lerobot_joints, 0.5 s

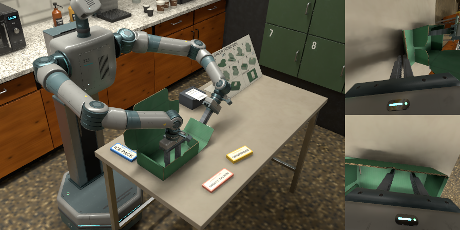R joints 88 11 -106 78 91 -74 -112, 655 -2 15, 1 0 -100, -1 -100 0, 55. L joints 64 60 -78 90 123 -61 -168, 592 278 39, 0 -72 -69, 0 -69 72, 7. Torso joints 719. Base. Camera 1475 -914 1155, -55 61 -57, 74 67 1
{"right_j1.pos": 87.7, "right_j2.pos": 11.0, "right_j3.pos": -105.6, "right_j4.pos": 78.2, "right_j5.pos": 90.5, "right_j6.pos": -73.7, "right_j7.pos": -112.1, "right_grip.pos": 43, "left_j1.pos": 63.6, "left_j2.pos": 60.3, "left_j3.pos": -78.3, "left_j4.pos": 89.9, "left_j5.pos": 122.9, "left_j6.pos": -60.8, "left_j7.pos": -167.7, "left_grip.pos": 6, "t1.pos": 719.3, "forward.pos": 0.0, "left.pos": 0.0, "turn_left.pos": 0.0}

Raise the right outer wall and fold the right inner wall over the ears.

{"right_j1.pos": 87.2, "right_j2.pos": 10.3, "right_j3.pos": -106.0, "right_j4.pos": 77.8, "right_j5.pos": 90.3, "right_j6.pos": -73.5, "right_j7.pos": -111.8, "right_grip.pos": 45, "left_j1.pos": 68.5, "left_j2.pos": 58.0, "left_j3.pos": -80.2, "left_j4.pos": 98.5, "left_j5.pos": 119.8, "left_j6.pos": -56.6, "left_j7.pos": -155.6, "left_grip.pos": 48, "t1.pos": 717.9, "forward.pos": 0.0, "left.pos": -0.2, "turn_left.pos": -0.1}
